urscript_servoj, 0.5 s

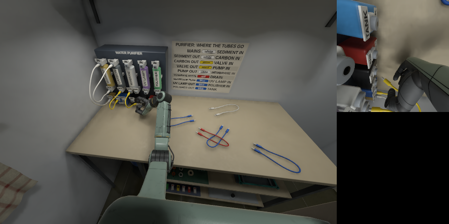R joints 87 45 73 52 -94 140, 331 -715 96, 91 -41 0, 10 23 -97, 16, tips 22 32 128, 23 81 131, 8 52 89, -14 49 80. Torso joints 440. Base. Head -84 43. Camera 38 -83 626, 7 -73 -68, -100 -10 0
servoj([1.5144, 0.7850, 1.2718, 0.8992, -1.6400, 2.4423])
rq_move(220)
set_thumb([0.022, 0.032, 0.128])
set_index([0.023, 0.081, 0.131])
set_middle([0.008, 0.052, 0.089])
set_ring([-0.014, 0.049, 0.080])
set_torso([0.440])
set_base([0.000, 0.000, 0.0000])
set_head([-1.4724, 0.7491])

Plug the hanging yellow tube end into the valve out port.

servoj([1.4910, 0.7717, 1.1687, 0.9938, -1.4999, 2.4561])
rq_move(218)
set_index([0.023, 0.081, 0.130])
set_ring([-0.014, 0.048, 0.079])
set_base([0.000, 0.000, -0.0002])
